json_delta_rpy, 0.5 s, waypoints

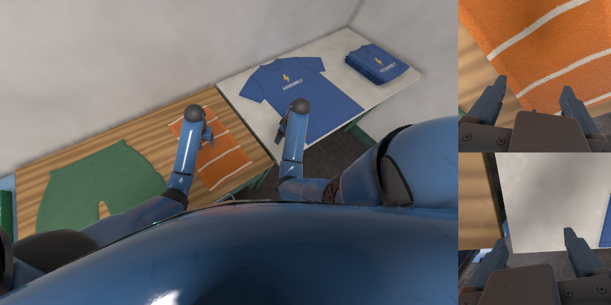R 461 -375 264, 0 -1 -100, 45 -89 1, 80. L 490 33 290, 0 0 -100, -30 -95 0, 77. Base. Camera 91 -13 988, 42 -9 -90, -20 -98 0

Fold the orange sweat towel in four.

{"right": {"position": {"x": -20.9, "y": 54.3, "z": -13.8}, "rotation": {"roll": 0.2, "pitch": -0.1, "yaw": 22.4}, "grip": 0.75}, "left": {"position": {"x": -51.6, "y": -2.7, "z": -20.6}, "rotation": {"roll": 0.1, "pitch": 0.3, "yaw": -14.3}, "grip": 0.76}, "base": {"forward": -0.2, "left": -0.1, "turn_left": 0.0}}
